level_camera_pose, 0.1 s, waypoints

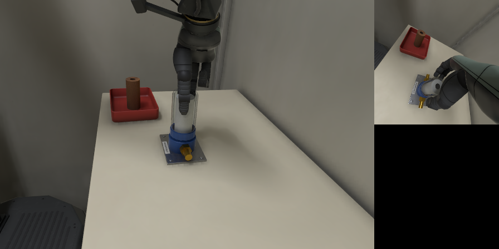R 12 223 500, -1 98 -21, 7 21 98, 68, tips 19 12 149, 31 99 150, 9 100 150, -13 49 80. Camera 346, 3 49 87, 100 -7 0
R503556375499598479507521598068t500500500i500500500m500500500r500500500

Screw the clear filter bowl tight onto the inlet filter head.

R503556375514598484436521574068t500499500m500501500
